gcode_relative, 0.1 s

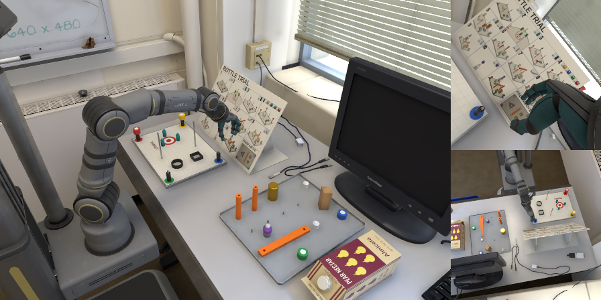R 539 66 892, 1 1 -100, 98 21 1, 41, tips 13 13 104, 20 66 105, 6 67 105. Base. Camera 16 -747 1541, 43 68 -60, 84 -54 -1

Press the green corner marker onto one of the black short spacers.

G91 G1 X-2.4 Y-22.9 Z-1.3 A0.1 B-0.2 C-1.6 S41.4
